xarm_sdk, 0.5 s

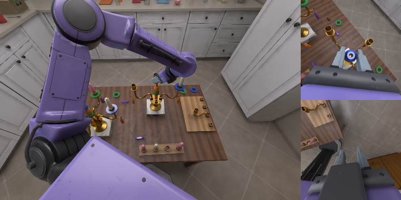R 522 -359 407, 0 0 -100, 39 -92 0, 35. L 528 221 313, 17 62 -77, 96 -27 0, 34. Base. Head 29 54. Camera 114 35 746, 51 28 -81, 48 -88 0
right.set_servo_cartesian([522.5, -359.3, 406.7, 180.0, 0.2, 23.1])
right.set_gripper_position(320)
left.set_servo_cartesian([528.4, 220.7, 313.3, -179.7, -39.9, 74.1])
left.set_gripper_position(311)
base.move(0.0, 0.0, 0.0)
head.move(28.6, 54.3)

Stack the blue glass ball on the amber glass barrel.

right.set_servo_cartesian([522.4, -359.2, 406.7, 180.0, 0.2, 23.1])
left.set_servo_cartesian([528.3, 221.4, 298.9, -179.7, -39.8, 74.1])
left.set_gripper_position(221)
head.move(28.5, 54.3)
